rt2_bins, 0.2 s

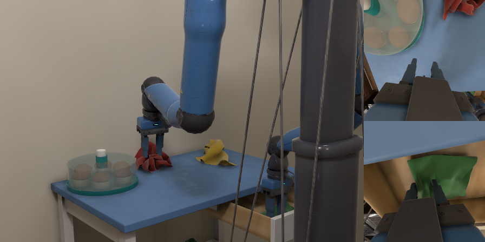R 218 -154 744, -1 5 -100, 5 -100 -5, 41. L 509 132 942, 17 -3 -98, -17 -99 0, 40. Base. Camera -984 1012 1401, 81 -55 -20, -56 -83 -3

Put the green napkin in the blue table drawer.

0 128 128 132 127 129 128 145 128 128 128 128 128 128 147 128 128 128
